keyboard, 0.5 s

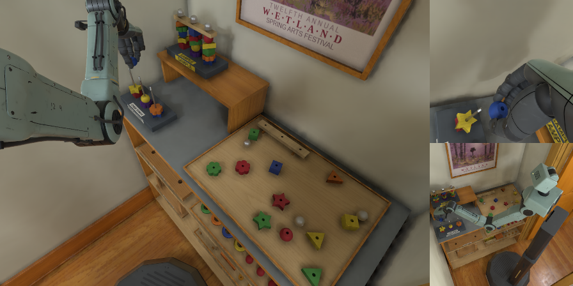R -314 475 814, 0 100 0, 6 0 100, 28, tips 19 32 149, 31 79 150, 8 78 150, -13 50 74. Base. Camera 678, 0 76 64, 100 0 0

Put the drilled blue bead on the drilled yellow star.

> a21 f9 w4 x3 thumb 0 -2 0 index -1 1 0 middle 0 1 1 ring 0 -1 2
